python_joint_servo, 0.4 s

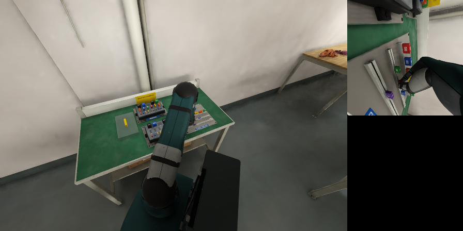R joints 86 55 104 -32 -56, 85 -629 830, -47 -48 -74, 72 -70 0, 0, tips 15 40 124, 16 55 126, 6 44 69. Torso joints 665. Base. Head -68 46. Camera -30 98 1618, 26 -64 -72, -93 -38 0
arm.servo_j([1.499, 0.958, 1.818, -0.567, -0.983])
arm.gripper.move(0.000)
arm.move_thumb(0.015, 0.040, 0.124)
arm.move_index(0.016, 0.055, 0.126)
arm.move_middle(0.006, 0.044, 0.069)
torso.move(0.665)
base.move(0.000, 0.000, 0.000)
head.move(-1.184, 0.804)

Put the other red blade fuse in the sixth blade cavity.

arm.servo_j([1.499, 0.916, 1.837, -0.544, -0.983])
arm.move_thumb(0.017, 0.047, 0.121)
arm.move_index(0.017, 0.047, 0.122)
arm.move_middle(0.006, 0.044, 0.066)
head.move(-1.182, 0.804)
